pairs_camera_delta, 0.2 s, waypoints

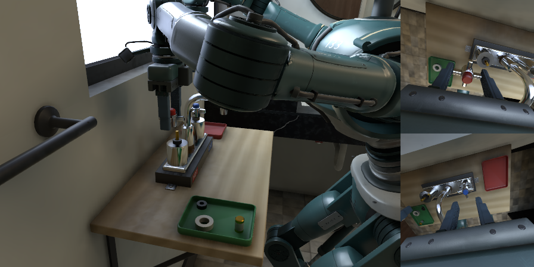R -17 -185 820, -2 92 38, 25 -36 90, 36. L -63 -31 636, 0 92 39, 25 -37 89, 57. Base. Camera 392, 1 -92 -38

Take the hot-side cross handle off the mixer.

R: position x=-5 y=+13 z=-22 | L: position x=-7 y=+44 z=-26 rotation rx=-0.1 ry=+0.0 rz=+0.0 grip=-11 | base forward=+0 left=+0 turn_left=+0.0
